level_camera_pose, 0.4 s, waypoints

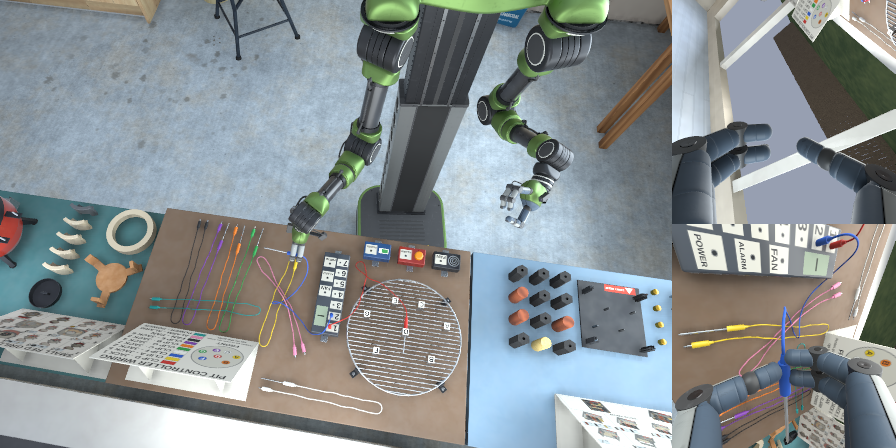R -142 1360 492, -21 87 -45, -2 -46 -89, 3, tips 0 -11 126, 12 9 130, -12 11 130. L 458 1053 501, -80 -13 -59, 30 77 -57, 23, tips 0 21 129, 12 -20 131, -12 -20 131. Base. Camera 2389, 0 91 41, 100 0 0
R465840373479587455498454411003t500500500i500500500m500500500 L615763375420487441530577443023t500500500i500500500m500500500 B500500500

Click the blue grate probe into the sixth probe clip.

R465840373479587455498454411000t500508496i500493496m500491495 L614763375420487441530576443023i500499500 B500500516
